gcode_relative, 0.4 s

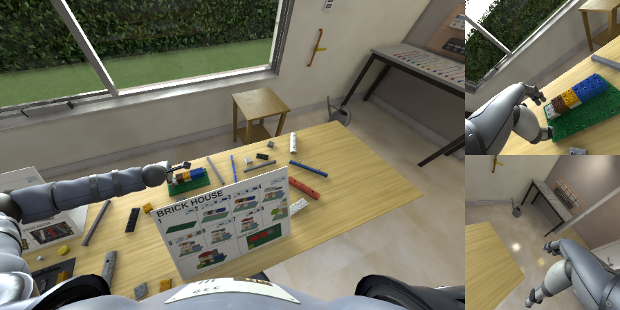R 478 -698 486, 0 0 -100, 69 -72 0, 96, tips 15 -12 123, 21 106 124, 4 106 125, -13 107 122, -28 104 102. L 491 271 69, 0 1 -100, -92 -39 0, 54, tips 15 -12 124, 24 -81 125, 6 -81 125, -10 -40 61, -22 -40 55. Base. Head 0 52. Camera 127 0 697, 62 0 -78, 0 -100 0

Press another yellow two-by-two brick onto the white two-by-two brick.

T2 G91 G1 X-65.5 Y53.4 Z-9.2 A-0.4 B-0.2 C7.7 S54.3
T2 M100 (ring) 0.2 0.1 2.5
T2 M100 (little) 0.1 0.5 2.3
